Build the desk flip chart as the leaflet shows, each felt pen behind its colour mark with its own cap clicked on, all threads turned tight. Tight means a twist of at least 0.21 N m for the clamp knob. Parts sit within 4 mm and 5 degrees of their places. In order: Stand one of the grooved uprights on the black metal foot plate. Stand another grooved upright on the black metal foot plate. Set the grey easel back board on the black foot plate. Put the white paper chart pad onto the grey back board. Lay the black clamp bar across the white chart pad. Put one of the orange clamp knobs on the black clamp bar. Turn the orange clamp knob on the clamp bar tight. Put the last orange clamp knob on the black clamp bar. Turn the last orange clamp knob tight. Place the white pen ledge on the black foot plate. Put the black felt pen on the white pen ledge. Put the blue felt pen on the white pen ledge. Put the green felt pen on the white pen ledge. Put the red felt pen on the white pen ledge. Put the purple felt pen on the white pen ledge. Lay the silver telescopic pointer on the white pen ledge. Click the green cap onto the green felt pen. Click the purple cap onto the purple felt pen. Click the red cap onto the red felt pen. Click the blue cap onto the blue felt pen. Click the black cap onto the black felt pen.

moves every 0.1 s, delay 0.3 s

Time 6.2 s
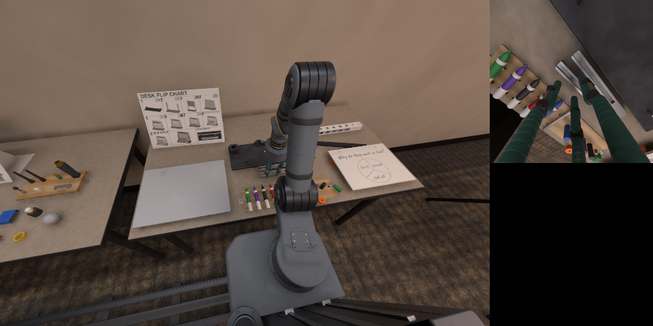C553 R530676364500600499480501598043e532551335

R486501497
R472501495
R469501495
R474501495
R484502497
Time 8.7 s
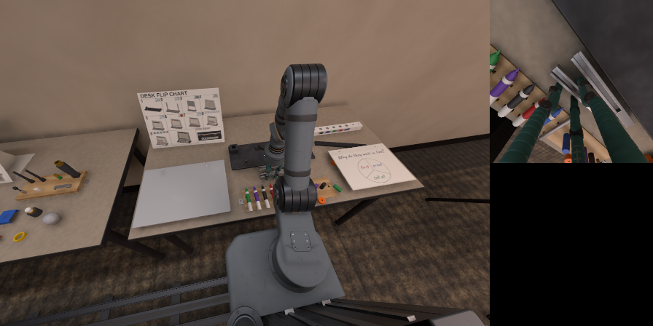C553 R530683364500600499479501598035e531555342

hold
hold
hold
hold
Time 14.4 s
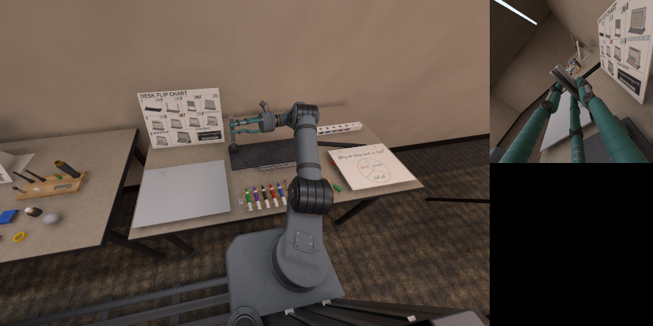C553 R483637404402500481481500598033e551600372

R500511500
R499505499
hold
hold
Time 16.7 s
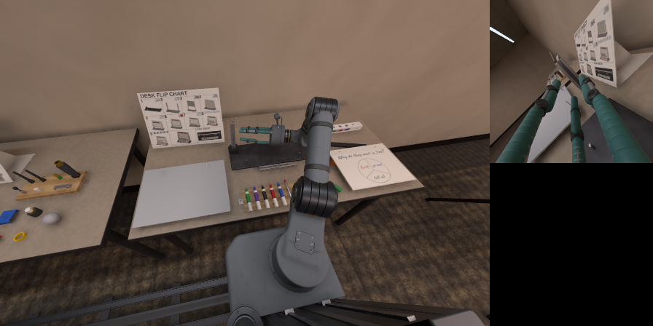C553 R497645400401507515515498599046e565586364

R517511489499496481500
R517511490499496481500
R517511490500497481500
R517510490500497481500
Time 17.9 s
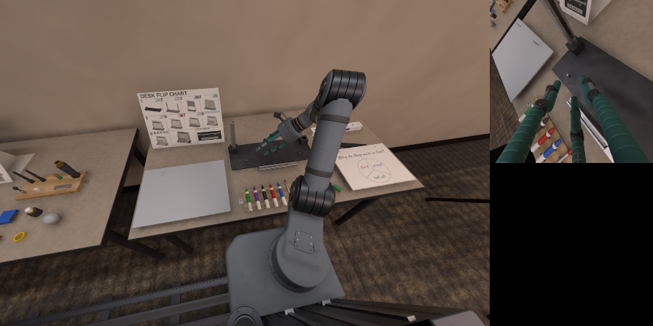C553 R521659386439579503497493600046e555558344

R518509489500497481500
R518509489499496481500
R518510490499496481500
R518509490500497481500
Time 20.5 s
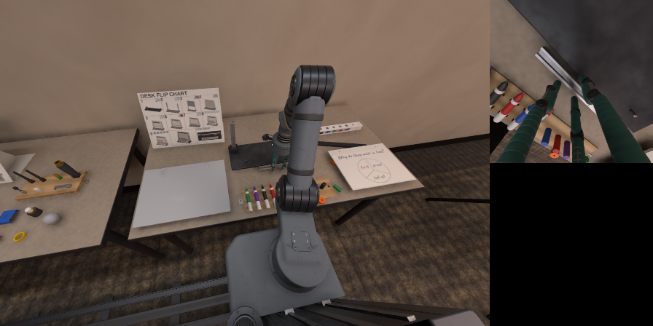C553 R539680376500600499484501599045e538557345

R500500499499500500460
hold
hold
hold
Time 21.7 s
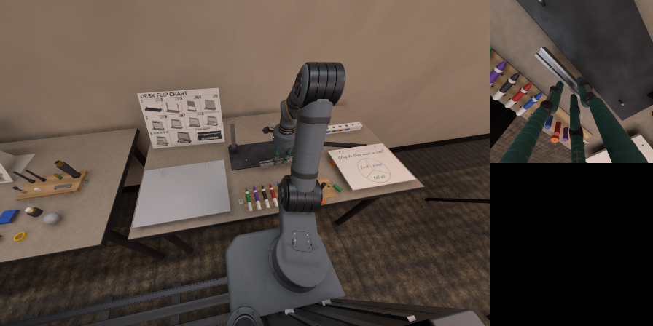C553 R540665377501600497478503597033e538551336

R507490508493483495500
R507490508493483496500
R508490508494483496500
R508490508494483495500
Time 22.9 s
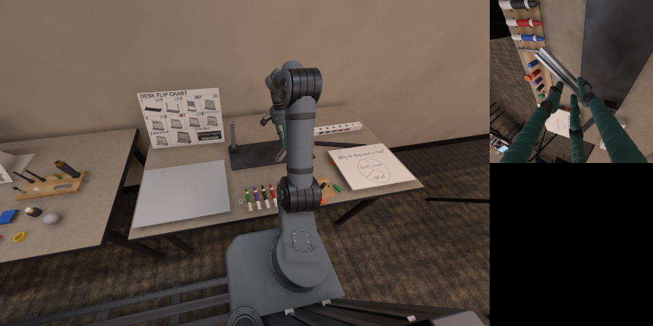C553 R550650387532592476421539548033e532561350

R508492508491484495500
R507492509491484495500
R508493509490484494500
R508493509490485494500
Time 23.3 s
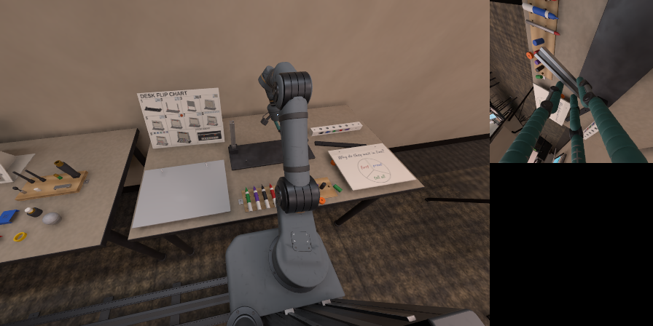C553 R553647391544586474416550521033e528565355

R508493509490485494500
R508494509490485494500
R508494509489485494500
R507494510489486494500
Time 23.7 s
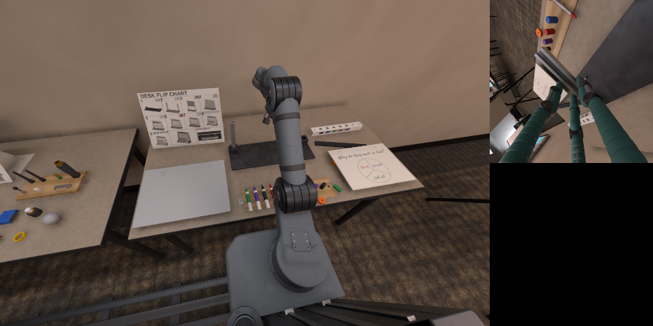C553 R556644394555579473418557496033e525569358

R508495510489486494500
R508496510489486493500
R508496510489486493500
R508496510488487493500
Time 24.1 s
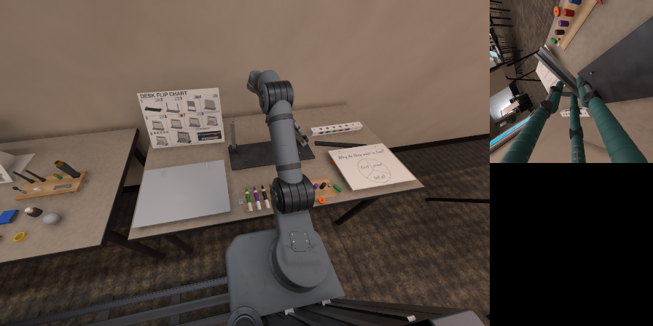C553 R560641399569568475428560465033e520575362

R508496510488487493500
R508497511488487493500
R508498510488487493500
R508498511488488492500
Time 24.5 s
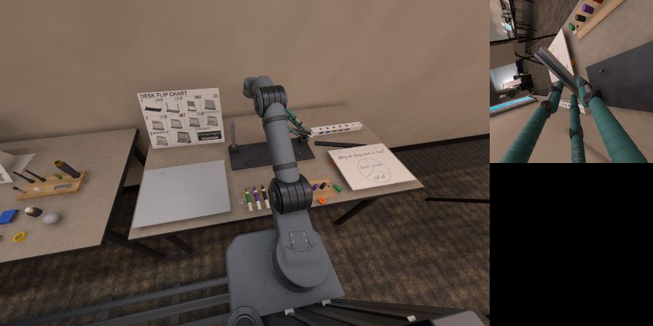C553 R564640403580556479444558441033e517580365

R507499511488488492500
R507500511488489491500
R508500511487489491500
R508500511487489491500
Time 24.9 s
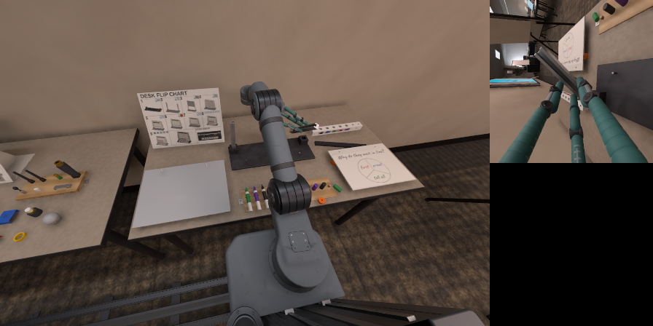C553 R567639408588544484461552424033e515583366

R509500511487489491500
R508501511487490491500
R508502511487490490500
R508503512487490490500
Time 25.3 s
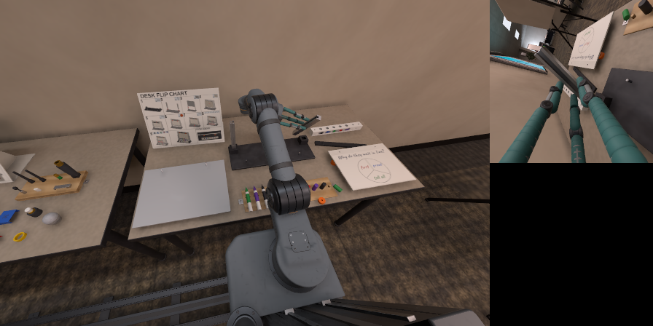C553 R571639413595529493481539410033e513588368

R508503512488491490500
R508503511488491490500
R508503511487491490500
R507502510489492491500
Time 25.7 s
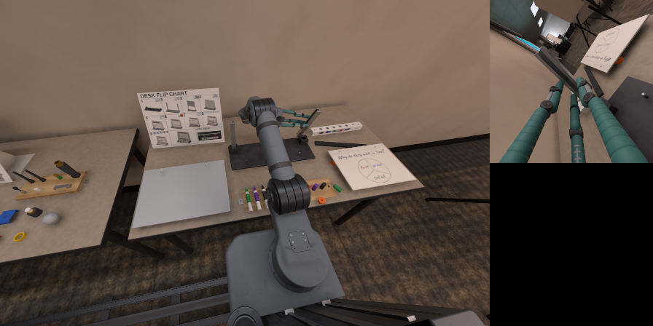C553 R574640418599514503500521402033e512593370

R505502507492494493500
R502501504495496496500
hold
hold
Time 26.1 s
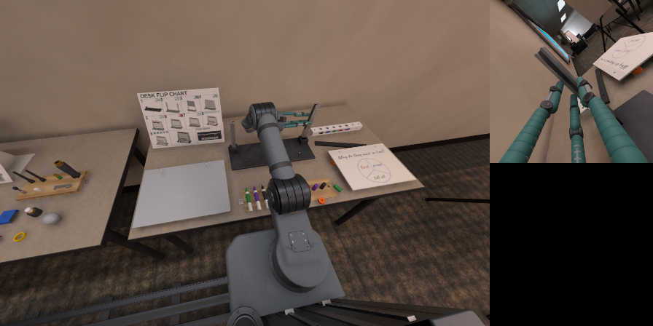C553 R578642422599502514514502401033e514598372

hold
hold
hold
hold
R501504499501500500500
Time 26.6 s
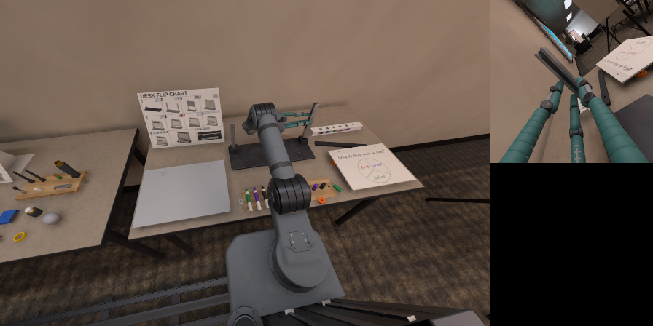C553 R578642423599500517517499401033e514599372

R501508499502499499500
R501506500502499499500
R500502500
hold
hold
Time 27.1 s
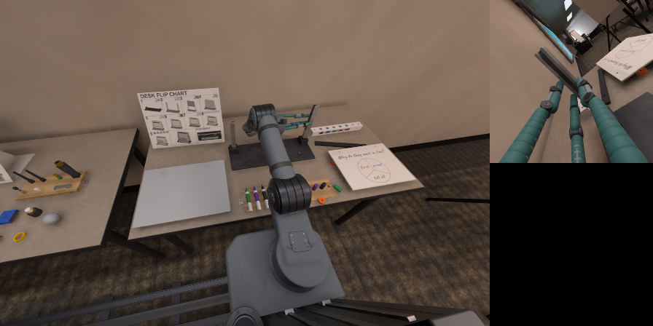C553 R578644423598499518518501402033e514600372

R500501500
R500502500
R500503500
R499504500
R499505500
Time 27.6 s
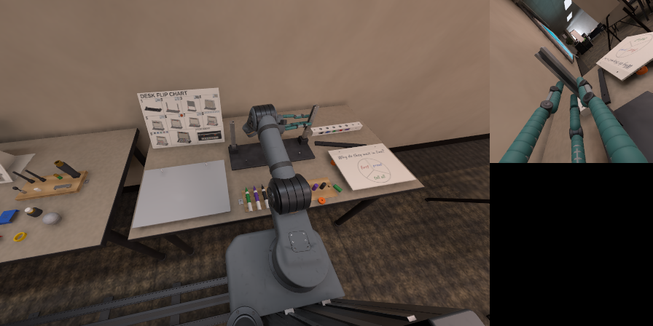C553 R578645423598499518518501402033e514601372

R500505500
hold
hold
hold
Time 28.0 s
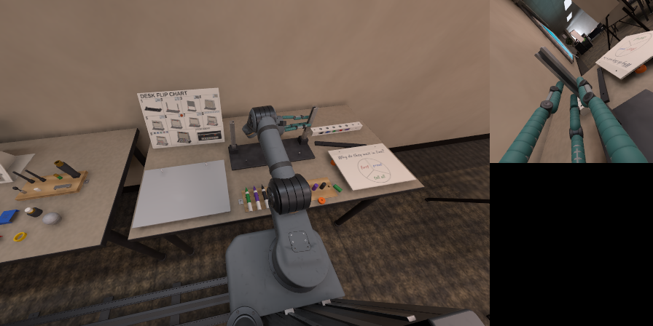C553 R578647423598499517517501402033e514603373

R500510500
R500520500
R500518500
R500511500
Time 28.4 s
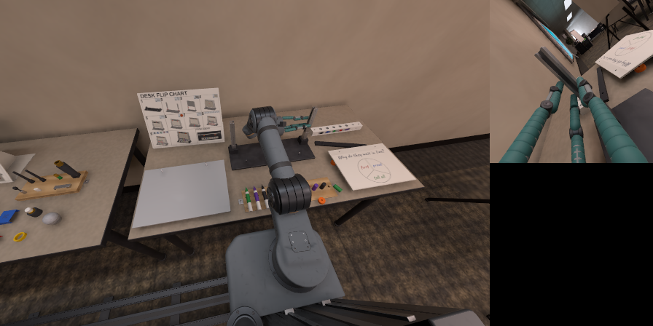C553 R578647423598499518518501402033e514603373

R500505499
hold
R500501500
hold
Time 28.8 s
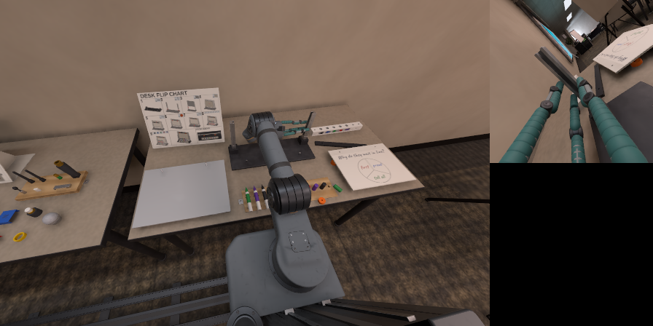C553 R578654423598499517517501402033e514610374

R500501500500500501519
hold
hold
hold
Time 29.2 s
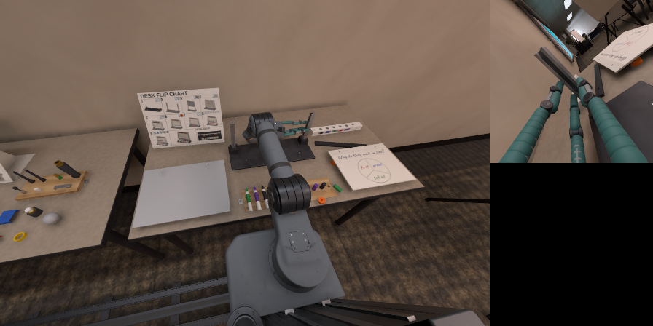C553 R578654423598499518518502402033e514610374

hold
hold
hold
hold
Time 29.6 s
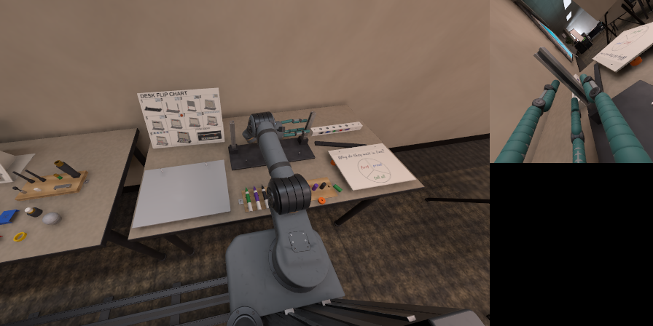C553 R578655423598500518518502402052e514610374

R495500498500495500500
R489501496500489500500
R484500491500485500500
R481500486499484500540
R478500482497485500540
R475499478495488499540
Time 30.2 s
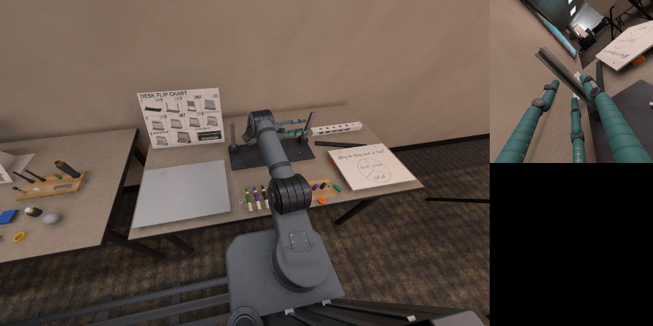C553 R575655422596499529529502404052e511603372

R474498474490495497540
R474498471485501496540
R474498470483504496540
R474497469482505496540
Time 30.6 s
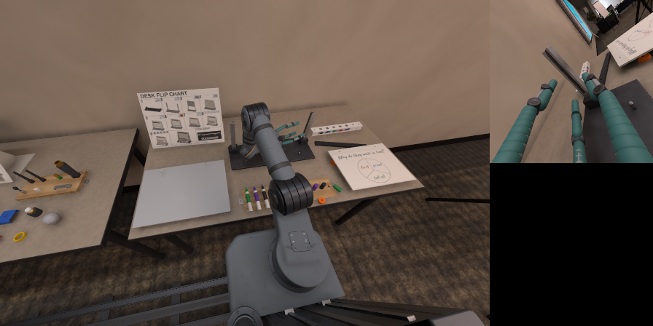C553 R566655415588501548548498412066e506597369

R474497469482505495535
R474498469483504495500
R474498469483504496500
R474498469483505496500
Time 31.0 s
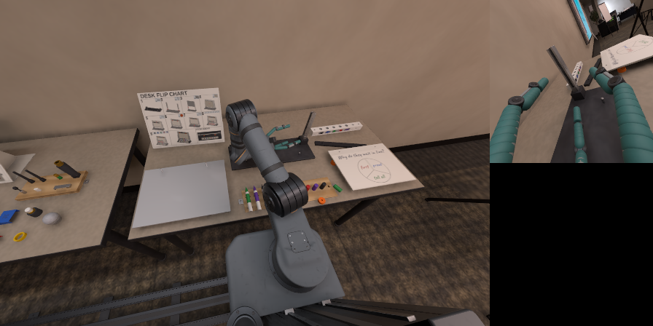C553 R555654402589507545546474415102e493590362

R474497469483505495500
R475498470483504496500
R478498474485504497500
R483499480489504497500
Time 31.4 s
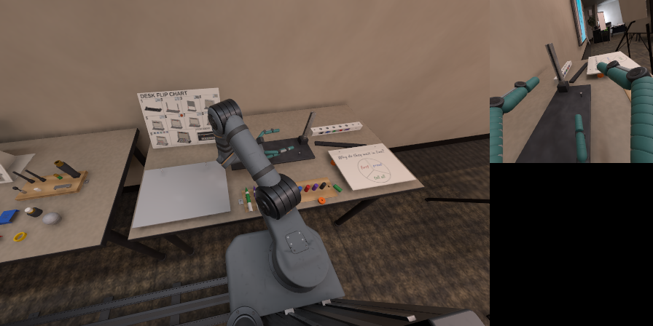C553 R543653388591512539539450423128e480585354

R491500489494503498500
R497500496
hold
hold
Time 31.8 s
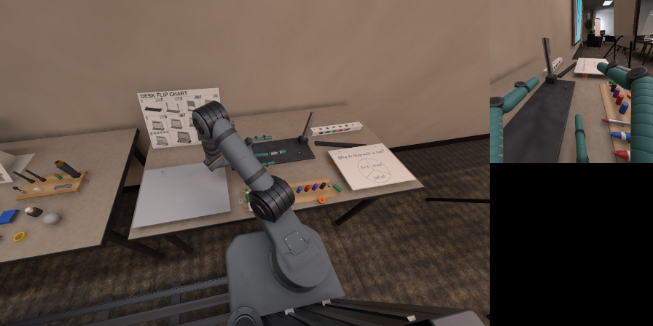C553 R534652377594515531533433434128e472583347

hold
B500504500
B500512500
B500521500
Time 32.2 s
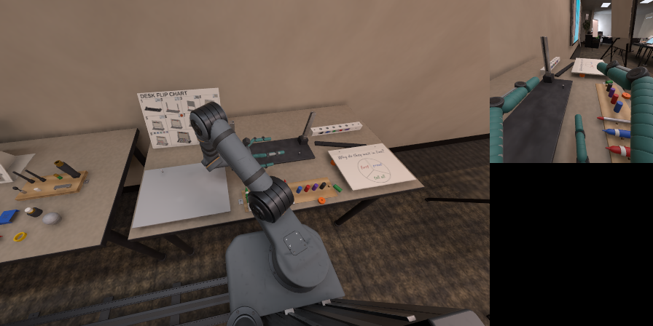C553 R533652376594515530531431435128e471583346

B500529500
B500536499
B500543499
B500550499
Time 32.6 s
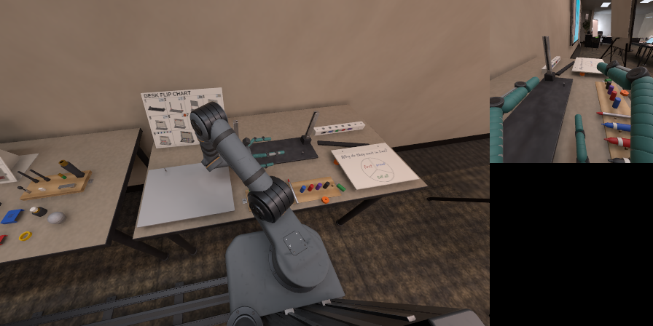C553 R533652376594515530531431435128e472583347

B500556500
B499560500
B499563499
B500566499
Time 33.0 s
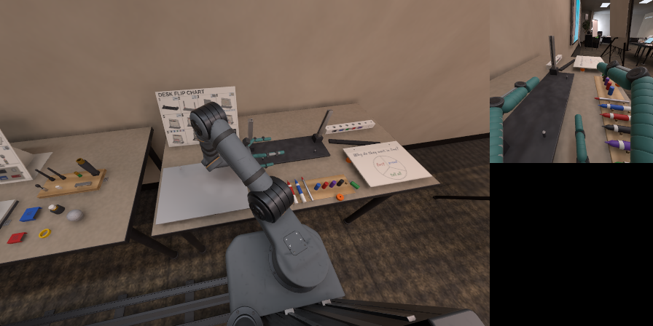C553 R533652376594515530531431435128e471583346

B500568499
B500569499
R500500500 B499569499
B499568499
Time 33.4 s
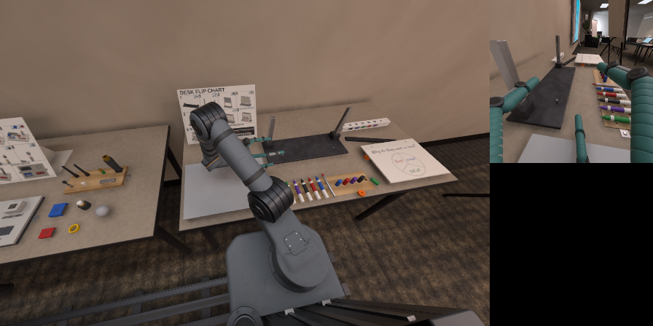C553 R533652376594515530531431435128e471583346

B500565499
B499561499
B499557500
B500552500
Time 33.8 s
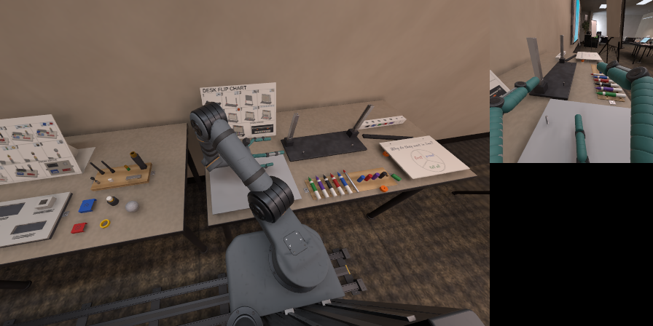C553 R533652376594515530531431434128e471583346

B500546499
B499539499
B499532500
B500524500
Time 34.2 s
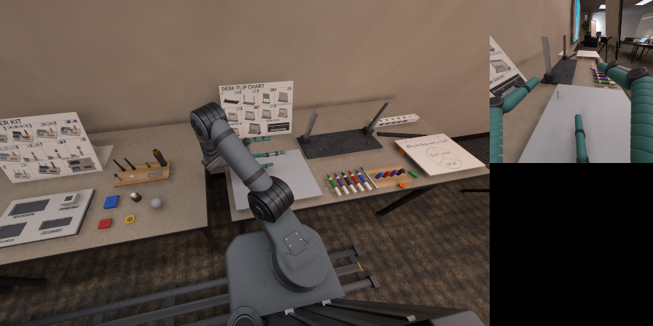C553 R533652376594514530531431435128e472583346

B500516500
B500508500
hold
hold
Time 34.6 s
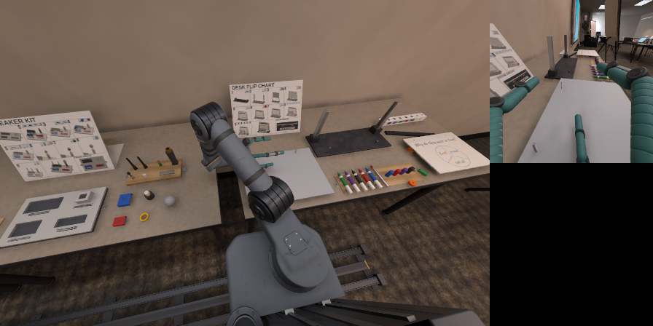C553 R533652376594514530531431434128e472583347

hold
hold
R497488499499500500500
R494474498497501499500
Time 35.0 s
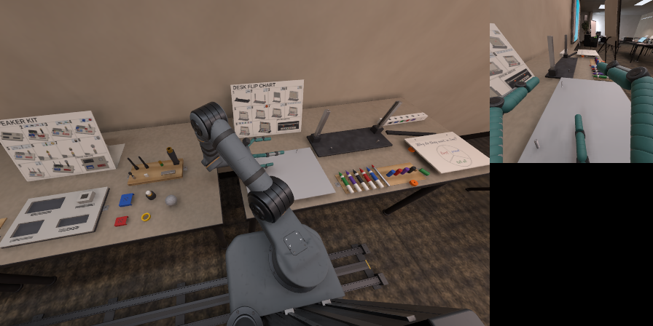C553 R533652376594515530531431435128e471583346

R488464495493501498500
R482461492490502497500
R476469490488502496500
R472480489486503495500
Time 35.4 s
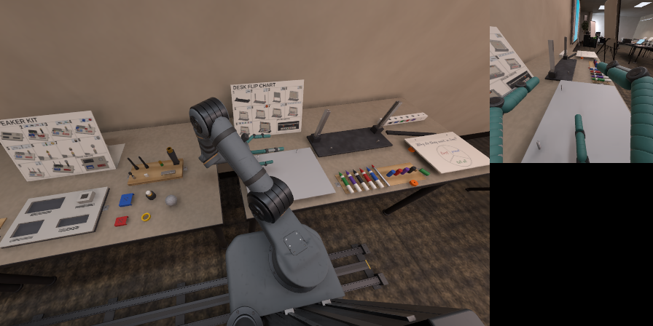C553 R530642375595516528530427438128e473575342

R470493488484503495500
R469504488484503495500
R470513488484503495500
R470518488484503495500
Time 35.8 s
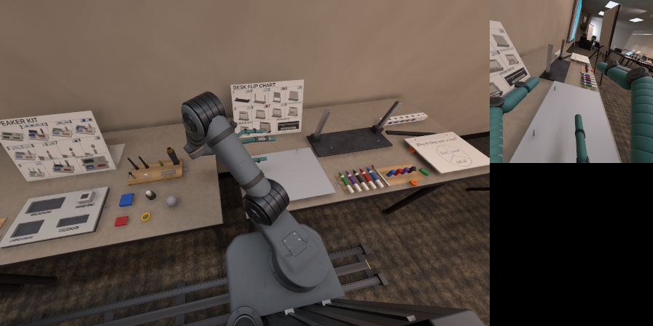C553 R518633371596517521525414455128e470570335

R470525488484503495500
R470532489484502496500
R474538490486502497500
R478543491488502497500
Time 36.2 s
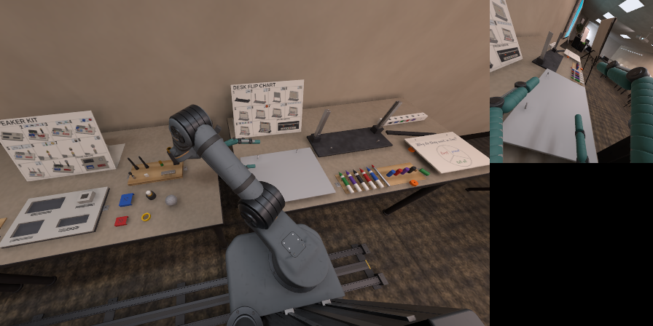C553 R506639366598514514517405474128e461578335

R483546493490501498500
R487547495492501499500
R491541497495501500500
R494531499497500501500
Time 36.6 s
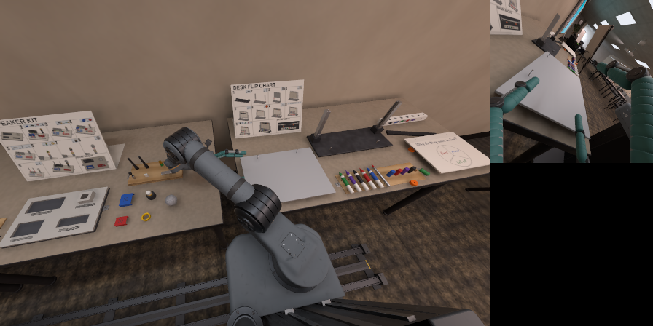C553 R495659361599510507511401496128e449603335

R497517500
hold
R500501501
hold
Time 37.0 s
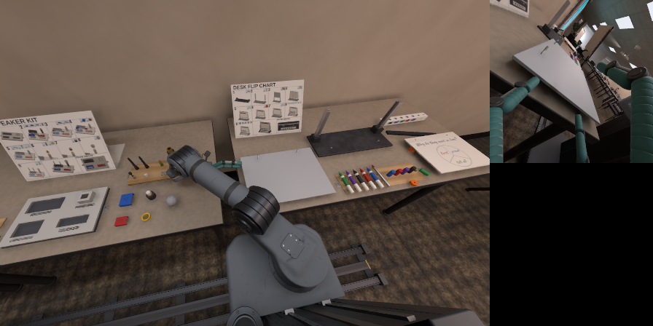C553 R492672360599510505510400501128e447617335

hold
hold
hold
hold
hold
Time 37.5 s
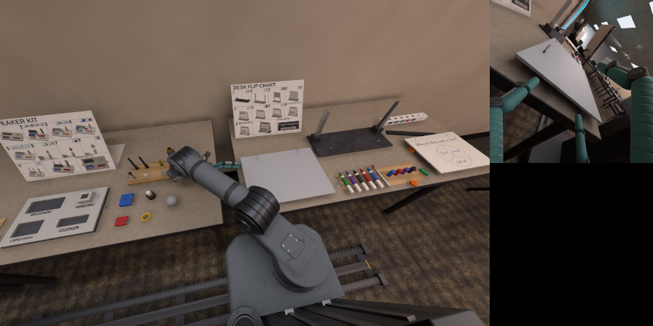C553 R492672360599511506511401501128e447618335

R505503499501500498500
R512506498501500497500
R517505499501500498500
R520503501
R522501501500500500500
R524501501500500499500
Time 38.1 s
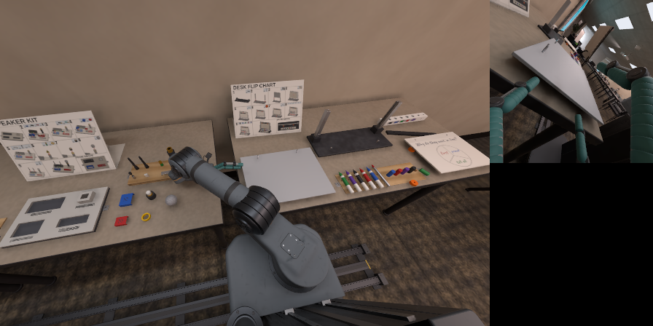C553 R495674360600508506508400500128e448619336

R525501501
R525501501
R524501502
R521501501500501499500
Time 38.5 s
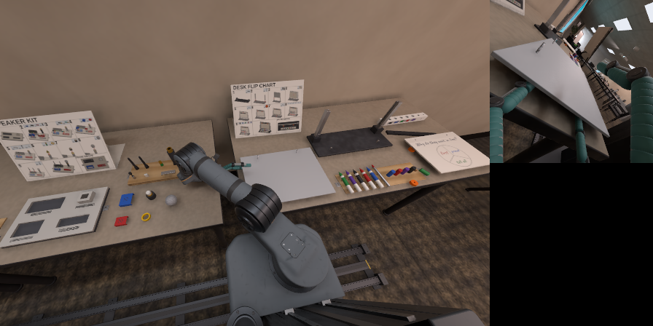C553 R504675360600507506507400499128e451617339

R512500500502501499500
R503498500503500500488
R497497503502499501500
R496498507501499500476
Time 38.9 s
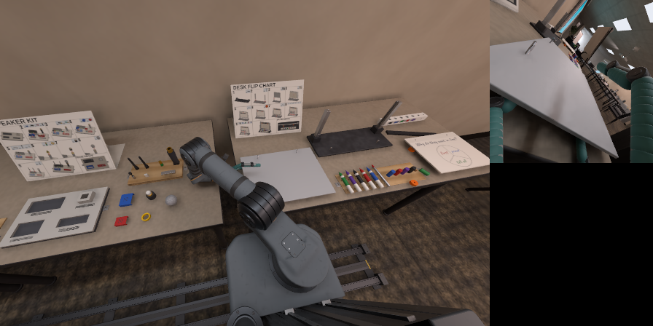C553 R514675361600506506506400499128e455615344

R496498509501498500500
R496499509500498500475
R496499508500498500500
R497499508501498500480
